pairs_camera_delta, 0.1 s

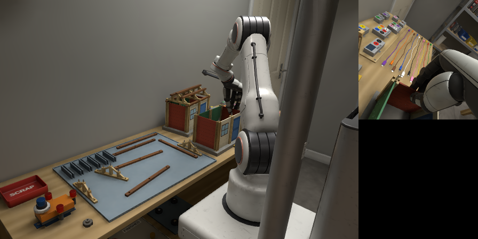R 277 -56 1435, 1 91 42, 72 -30 62, 0, tips 21 56 176, 33 75 179, 9 77 178, -14 61 79, -31 59 72. Base. Camera 616, 4 -93 -36

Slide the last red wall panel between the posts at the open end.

position x=+0 y=+0 z=+0 rotation rx=-0.1 ry=+0.0 rz=+0.0 thumb thumb_x=+0 thumb_y=+0 thumb_z=+0 index index_x=+0 index_y=+1 index_z=+0 middle middle_x=+0 middle_y=+2 middle_z=+0 ring ring_x=-1 ring_y=+0 ring_z=+0 little little_x=+1 little_y=+0 little_z=+0
